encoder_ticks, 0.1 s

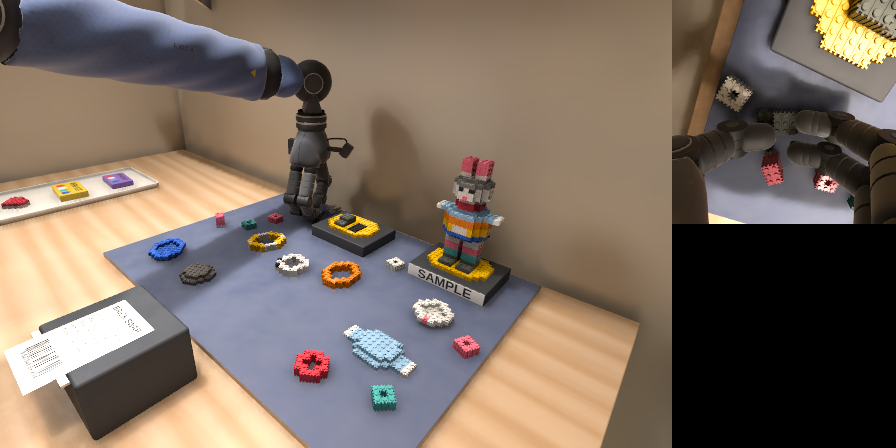R joints 41 -12 -4 42 48 -82 122, 947 -90 21, -1 0 -100, -93 -36 1, 12, tips 0 -19 158, 15 19 160, -15 14 158. Torso joints 927. Base. Camera 417 -638 356, 67 60 -43, 68 -74 2
2518,1915,2002,2523,2599,1120,3435,12,0,-19,158,15,19,160,-15,14,158,927,0,0,2048

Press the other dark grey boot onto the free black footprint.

2513,1919,1991,2543,2608,1107,3424,0,0,-12,155,15,11,157,-15,12,157,927,0,0,2048
